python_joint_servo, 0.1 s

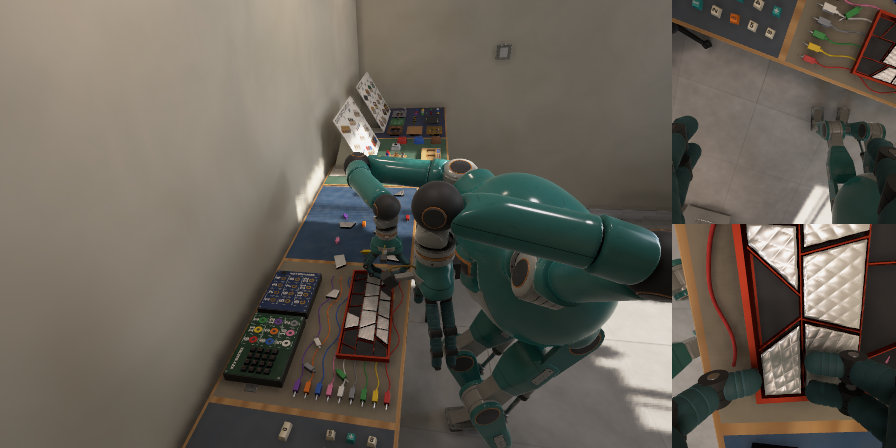R joints 115 54 -71 131 95 -91 118, 359 -65 22, 1 -1 -100, 96 -27 2, 29, tips 0 -24 130, 12 22 131, -12 22 131. L joints 51 135 0 104 -44 100 -66, 368 378 266, 0 0 -100, 0 -100 0, 126, tips 0 75 145, 12 -74 147, -12 -74 147. Torso joints 347. Base. Camera 535 865 786, -4 -85 -52, -99 9 -8
right.servo_j([2.009, 0.938, -1.238, 2.281, 1.659, -1.583, 2.063])
right.gripper.move(0.029)
right.move_thumb(0.000, -0.024, 0.130)
right.move_index(0.012, 0.022, 0.131)
right.move_middle(-0.012, 0.022, 0.131)
left.servo_j([0.886, 2.353, 0.003, 1.813, -0.767, 1.738, -1.147])
left.gripper.move(0.126)
left.move_thumb(0.000, 0.075, 0.145)
left.move_index(0.012, -0.074, 0.147)
left.move_middle(-0.012, -0.074, 0.147)
torso.move(0.347)
base.move(0.000, 0.000, 0.000)

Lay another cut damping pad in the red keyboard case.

right.servo_j([2.044, 0.996, -1.186, 2.266, 1.740, -1.616, 2.008])
right.gripper.move(0.030)
left.servo_j([0.885, 2.355, 0.004, 1.813, -0.766, 1.738, -1.146])
